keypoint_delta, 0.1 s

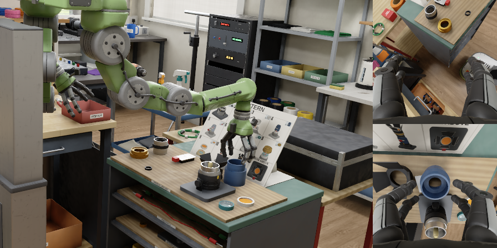R 241 628 1769, 0 100 0, 70 0 -71, 71, tips 18 -44 147, 18 44 147, -18 44 147, -18 -44 147. L -387 543 2026, 63 77 7, -16 22 -96, 126, tips 18 74 147, 18 -74 147, -18 -74 147, -18 74 147. Base. Camera 744, 2 28 96, 100 -8 0

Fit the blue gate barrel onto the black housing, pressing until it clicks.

R500519500497501504504501497t500500500i500500500m500500500r500500500 L501500500 B500500500
